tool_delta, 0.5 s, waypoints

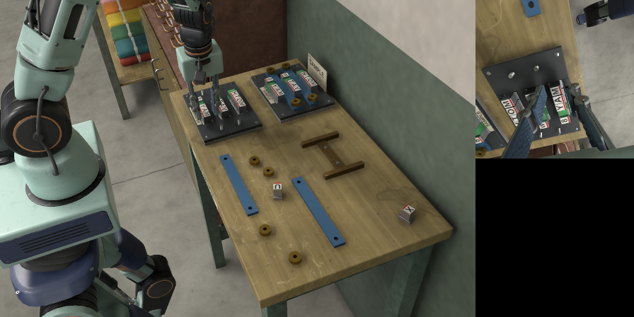R -145 692 944, -5 99 11, -94 -1 -33, 34. Base. Camera 1622, -6 68 73, 100 9 0

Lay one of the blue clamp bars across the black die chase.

R599499481500504500500 B500500500
